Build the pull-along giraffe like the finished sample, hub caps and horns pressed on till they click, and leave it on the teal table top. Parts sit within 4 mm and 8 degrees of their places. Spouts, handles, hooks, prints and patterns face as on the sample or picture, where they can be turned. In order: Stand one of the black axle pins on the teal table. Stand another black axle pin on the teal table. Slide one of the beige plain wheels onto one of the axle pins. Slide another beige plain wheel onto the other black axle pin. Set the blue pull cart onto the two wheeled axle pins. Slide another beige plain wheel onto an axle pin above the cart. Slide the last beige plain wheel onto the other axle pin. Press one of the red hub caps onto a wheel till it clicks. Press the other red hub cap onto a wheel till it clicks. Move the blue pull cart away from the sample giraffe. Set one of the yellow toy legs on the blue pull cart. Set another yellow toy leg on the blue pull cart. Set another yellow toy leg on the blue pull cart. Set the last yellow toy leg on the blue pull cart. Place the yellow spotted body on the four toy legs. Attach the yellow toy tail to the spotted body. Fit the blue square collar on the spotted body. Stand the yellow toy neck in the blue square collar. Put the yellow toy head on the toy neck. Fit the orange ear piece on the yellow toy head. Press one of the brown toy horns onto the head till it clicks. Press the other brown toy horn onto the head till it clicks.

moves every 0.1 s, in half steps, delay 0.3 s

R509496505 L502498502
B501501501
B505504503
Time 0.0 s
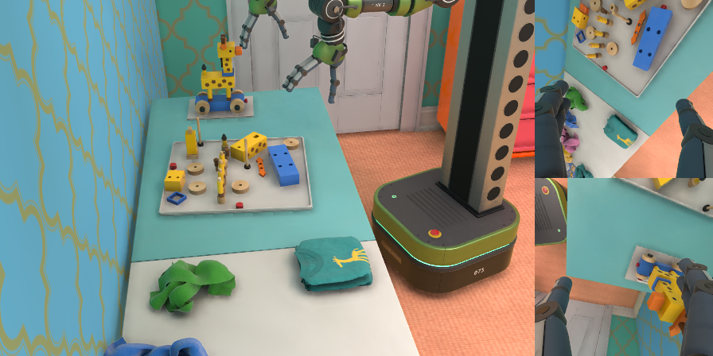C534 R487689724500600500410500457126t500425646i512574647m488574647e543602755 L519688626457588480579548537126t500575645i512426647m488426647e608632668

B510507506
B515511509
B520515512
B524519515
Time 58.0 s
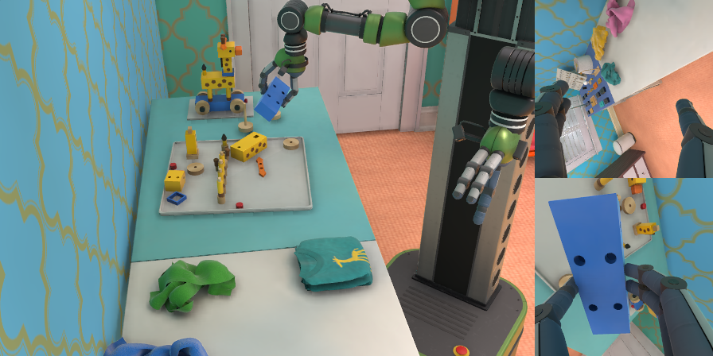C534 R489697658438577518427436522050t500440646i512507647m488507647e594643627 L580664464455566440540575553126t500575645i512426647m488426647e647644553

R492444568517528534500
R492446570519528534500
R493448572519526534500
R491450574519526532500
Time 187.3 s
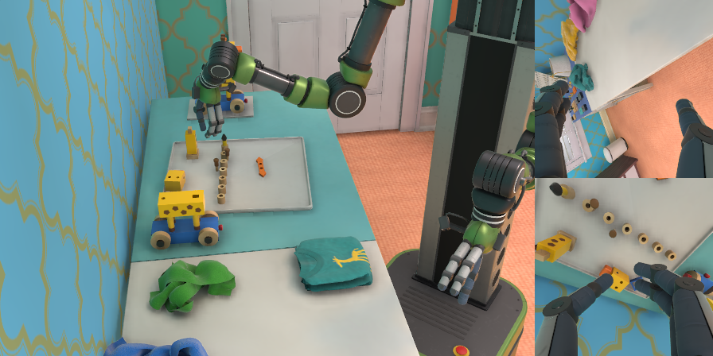C534 R447718636493600493564500423026t500478645i512521646m488521646e544693633 L580715464455566440540575553126t500575645i512426647m488426647e647695553

R518540594507474495500
R515544575506480497500
R510546555506486497500
R507546533
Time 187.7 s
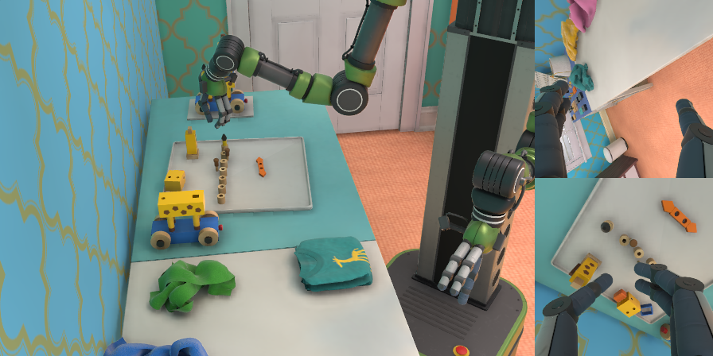C534 R451724656498600497577500436026t500477645i512521646m488521646e547694637 L580715464455566440540575553126t500575645i512426647m488426647e647695553

R505544518
R505530507
hold
hold
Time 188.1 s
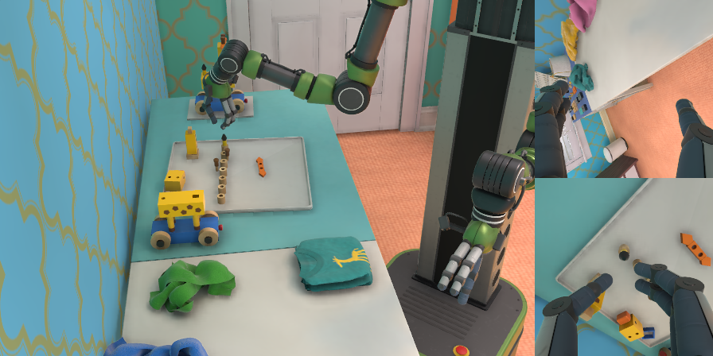C534 R452733666500600500582500442026t500477645i512521646m488521646e549695639 L580715464455566440540575553126t500575645i512426647m488426647e647695553

R502498500
hold
hold
R502506500
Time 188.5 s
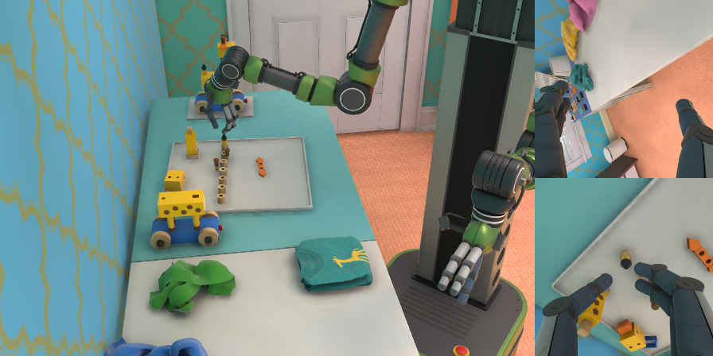C534 R453735666500600500582500442026t500477645i512521646m488521646e550695638 L580715464455566440540575553126t500575645i512426647m488426647e647695553

R504514499
R504524499
R504532499
R502540500
R502544500t500504500i500497500m500496500
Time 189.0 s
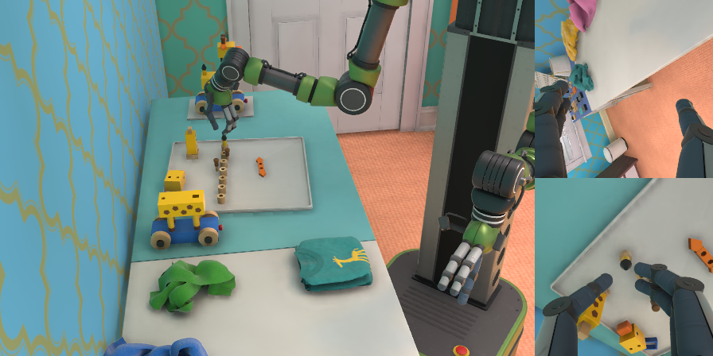C534 R453737666500600500582500442026t500477645i512521646m488521646e551695638 L580715464455566440540575553126t500575645i512426647m488426647e647695553

R502536500t500505500i500496500m500495500
R502526500t500505500i500496500
Rt500505500i500496500m500495500
Rt500505500i500496500m500495500
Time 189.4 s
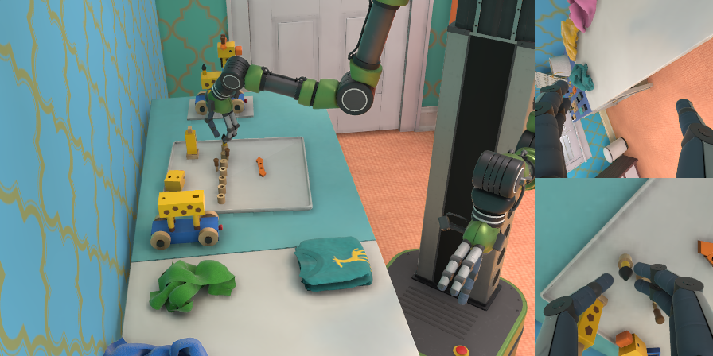C534 R453745666500600500582500442021t500480645i512519646m488518646e551695638 L580715464455566440540575553126t500575645i512426647m488426647e647695553

Rt500505500i500496500m500495500
Rt500505500i500496500m500495500
Rt500505500i500496500m500495500
Rt500501500i500501500m500495500
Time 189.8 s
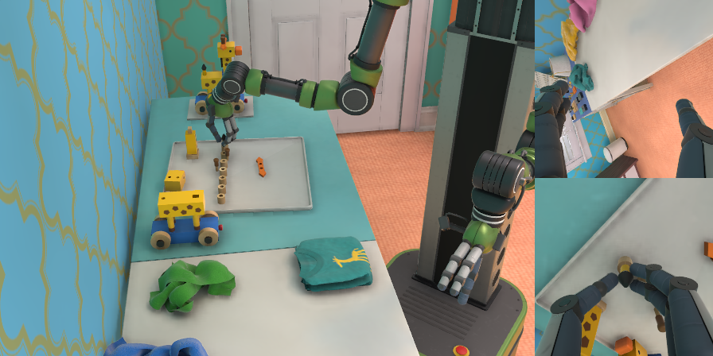C534 R453746666500600500582500442009t500487645i512514646m488512647e551695638 L580715464455566440540575553126t500575645i512426647m488426647e647695553

Rt500499500m500495500
Rt500503499i500497499m500499499
Rt500508497i500493498m500497498
R502496500t500513494i500489496m500494496
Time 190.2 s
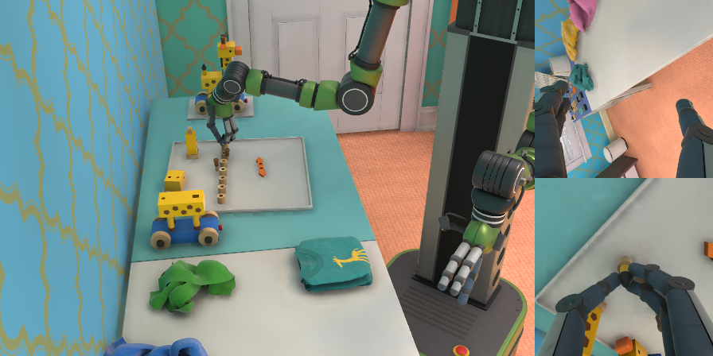C534 R453746666500600500582500442005t500488646i512515647m488507647e551695638 L580715464455566440540575553126t500575645i512426647m488426647e647695553

R502486500t500512494i500488496m500493497
R502470500
R502452498t500509496i500487495m500497499
R499440494
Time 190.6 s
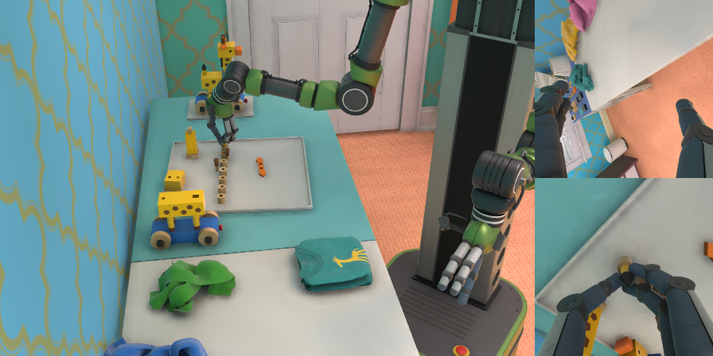C534 R453746666500600500582500442000t500492644i512514647m488502644e552695638 L580715464455566440540575553126t500575645i512426647m488426647e647695553

R496436484
R494436473
R489436453
R484436436
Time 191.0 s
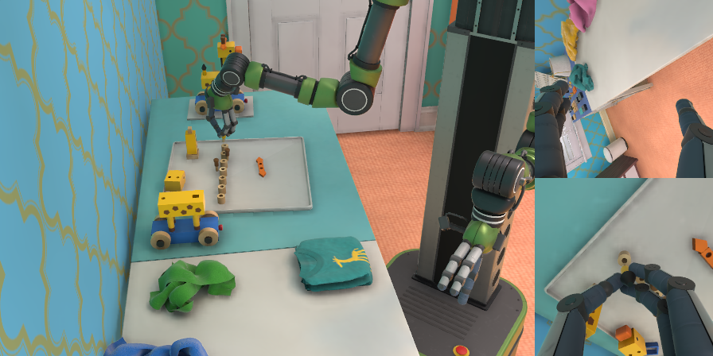C534 R452735664500600500582500442000t500493644i512514647m488502644e550695638 L580715464455566440540575553126t500575645i512426647m488426647e647695553

R479440416
R473442401
R471450389
R468454381
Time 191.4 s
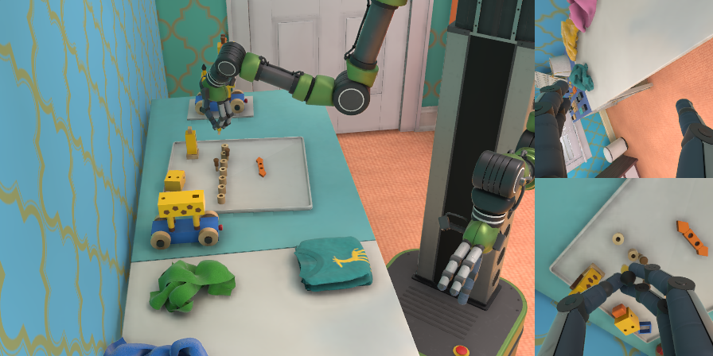C534 R449726654500600500582500442000t500493644i512514647m488502644e547694636 L580715464455566440540575553126t500575645i512426647m488426647e647695553

R468462377
R467464375
R469470375t500508497i500486494
R467474375
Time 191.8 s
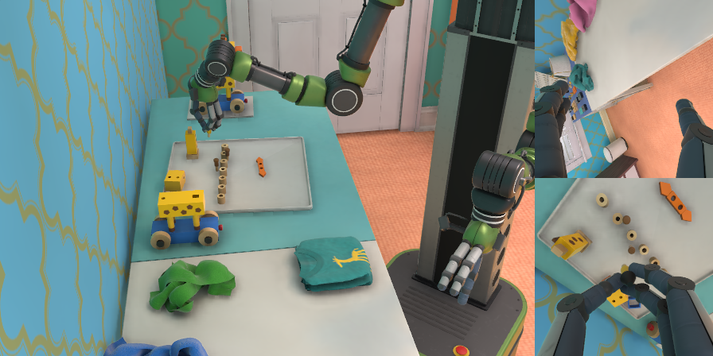C534 R444718634500600501582501442000t500493644i512514647m488502644e539692631 L580715464455566440540575553126t500575645i512426647m488426647e647695553

R467478373
R467480373500498500500
R467482373
R467484373
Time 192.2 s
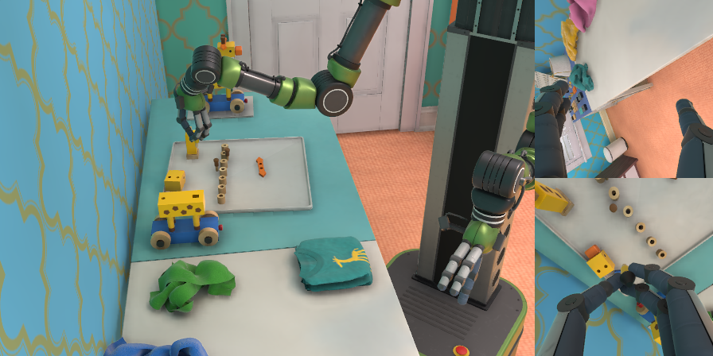C534 R437714612500600501581500442000t500492644i512514647m488502644e530688623 L580715464455566440540575553126t500575645i512426647m488426647e647695553

R467488373
R467492373
R467496375
R470498381
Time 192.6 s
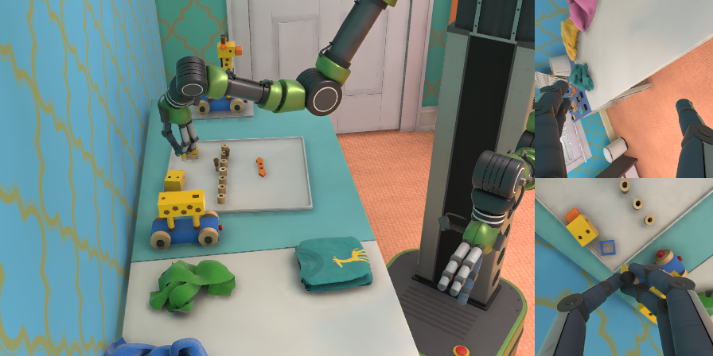C534 R431711590500600501582500443000t500492644i512514647m488502644e521681613 L580715464455566440540575553126t500575645i512426647m488426647e647695553

R475502399
R482506420
R488512449
R494516475
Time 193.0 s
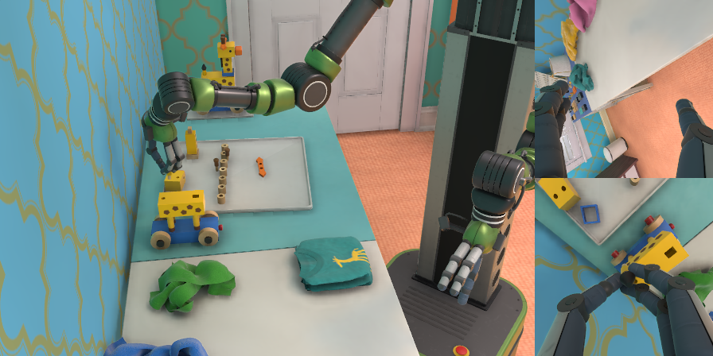C534 R425712567500600501582500443000t500492644i512514647m488502644e513671601 L580715464455566440540575553126t500575645i512426647m488426647e647695553

R499514490
R502512498
hold
R502502502
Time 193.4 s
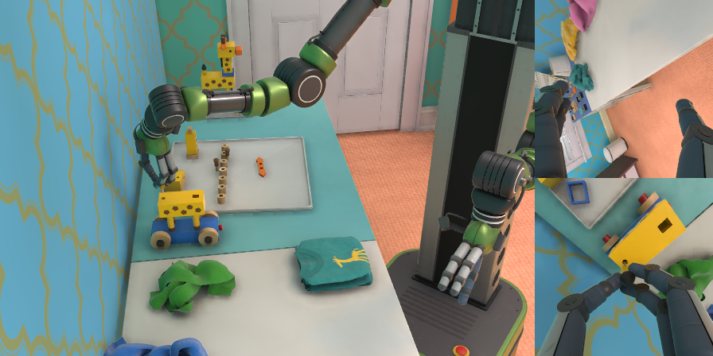C534 R423714562500600501582500443000t500492644i512514647m488502644e511667597 L580715464455566440540575553126t500575645i512426647m488426647e647695553

hold
hold
hold
R501504504497500492500
R497508505494500487500
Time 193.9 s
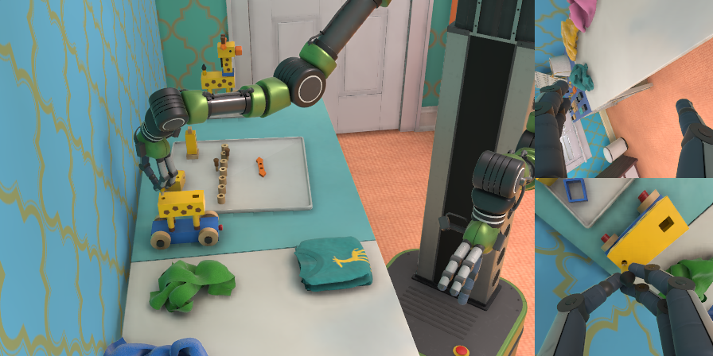C534 R423715562500600501582500443000t500492644i512514647m488502644e511667597 L580715464455566440540575553126t500575645i512426647m488426647e647695553

R497510505t500508497i500485494
R498510502497500494500
R502512502
R502510502
R504512501
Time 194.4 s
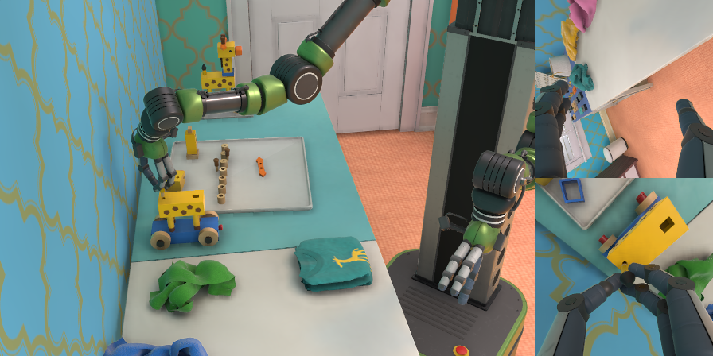C534 R423717562506600498582494443000t500492645i512514647m488502644e508664598 L580715464455566440540575553126t500575645i512426647m488426647e647695553

R502516502
R502522502
R502524502
R504520501
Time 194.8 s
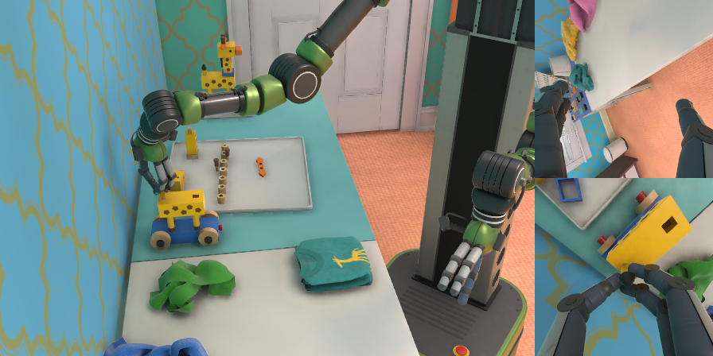C534 R423719562506600498582494443000t500492645i512513646m488501644e508664598 L580715464455566440540575553126t500575645i512426647m488426647e647695553

hold
hold
hold
R502502502
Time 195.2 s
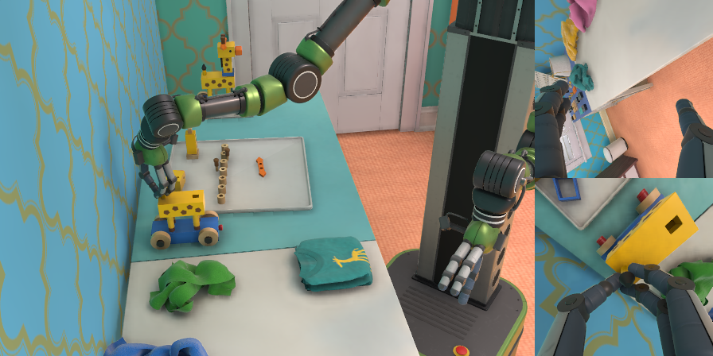C534 R423722562506600498582494443000t500492645i512513646m488501644e508664598 L580715464455566440540575553126t500575645i512426647m488426647e647695553

R502498502t500506498i500489496
R502496502t500502499i500496499m500499500
R502496502t500499500i500501500m500501500
Rt500498500i500502500m500502500
